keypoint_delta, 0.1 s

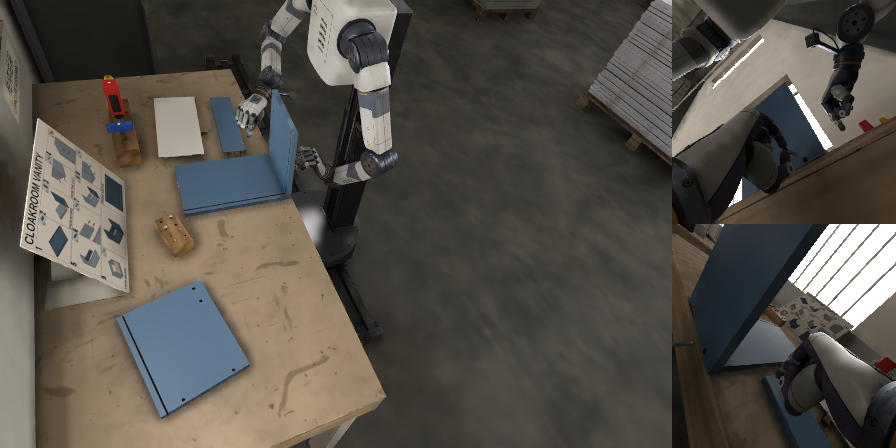R -155 973 1186, -18 88 -43, -33 -47 -82, 0, tips 21 44 80, 18 48 125, 6 44 75, -10 41 66, -23 39 60. L 5 1026 1139, -92 -8 -38, -7 100 -3, 0, tips 18 -36 107, 19 -55 107, 6 -45 63, -10 -43 56, -22 -42 51. Base. Camera 1888, 13 76 63, 99 -16 0

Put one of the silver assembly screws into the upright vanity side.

R501500500t501500500i500501500m500499500r500500501l500500500 L489501497500499501500499501t501495497i500504498m500501500r500500500l500500500 B500500500
